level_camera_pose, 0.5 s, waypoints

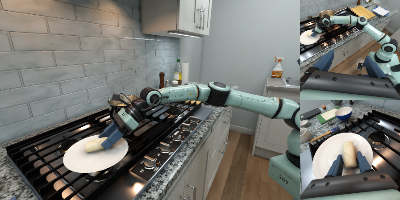R -163 294 465, -73 59 -36, -45 0 89, 45. L 290 28 242, -19 65 73, 98 9 17, 94. Camera 372, -1 31 95, 100 2 0
R459574366427559464455500589045 L572507310481565573598509517094

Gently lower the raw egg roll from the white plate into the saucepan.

R459574367429559461453501588036
